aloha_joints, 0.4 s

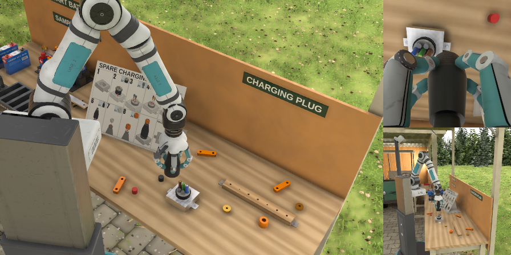R joints 70 23 133 1 24 -84, 189 -348 154, 1 1 -100, 98 22 1, 51, tips 0 -32 146, 31 -10 146, 19 27 146, -20 28 146, -32 -11 146. Torso joints 831. Base. Camera -841 -476 1207, 76 5 -65, 11 -99 5
[1.222, 0.393, 2.329, 0.020, 0.422, -1.461, 0.32, 0.000, -0.032, 0.146, 0.031, -0.010, 0.146, 0.019, 0.027, 0.146, -0.020, 0.028, 0.146, -0.032, -0.011, 0.146, 0.831, 0.000, 0.000, 0.000]

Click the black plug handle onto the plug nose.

[1.324, 0.479, 2.212, 0.000, 0.449, -1.545, 0.23, 0.000, -0.006, 0.133, -0.002, 0.001, 0.126, -0.003, -0.004, 0.125, 0.001, -0.001, 0.126, 0.003, 0.002, 0.124, 0.831, 0.000, 0.000, 0.000]
